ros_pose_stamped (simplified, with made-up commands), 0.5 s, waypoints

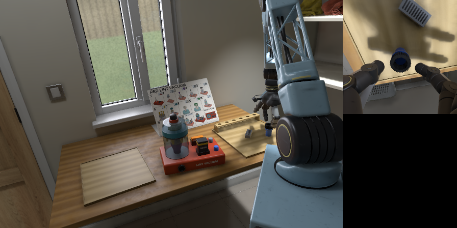R 200 -601 101, 0 -1 -100, 50 -87 0, 59, tips 0 -42 176, 30 124 158, 0 40 178, -30 124 157. Base. Camera 119 649 699, 44 -80 -40, -89 -44 -10
pose: {position: {x: 0.2005, y: -0.6013, z: 0.1006}, orientation: {x: 0.966, y: 0.257, z: -0.002, w: 0.002}}
gripper: {position: 0.0590}
thumb: {thumb_x: 0.0000, thumb_y: -0.0423, thumb_z: 0.1759}
index: {index_x: 0.0303, index_y: 0.1238, index_z: 0.1578}
middle: {middle_x: 0.0000, middle_y: 0.0400, middle_z: 0.1779}
ring: {ring_x: -0.0303, ring_y: 0.1244, ring_z: 0.1570}
base: {forward: 0.0000, left: 0.0000, turn_left: 0.000}

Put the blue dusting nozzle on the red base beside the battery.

pose: {position: {x: 0.2005, y: -0.6013, z: 0.0426}, orientation: {x: 0.966, y: 0.258, z: 0.002, w: 0.004}}
gripper: {position: 0.0416}
thumb: {thumb_x: 0.0000, thumb_y: -0.0317, thumb_z: 0.1759}
index: {index_x: 0.0303, index_y: 0.1245, index_z: 0.1575}
middle: {middle_x: 0.0000, middle_y: 0.0300, middle_z: 0.1779}
ring: {ring_x: -0.0303, ring_y: 0.1237, ring_z: 0.1576}
base: {forward: 0.0003, left: 0.0000, turn_left: 0.001}
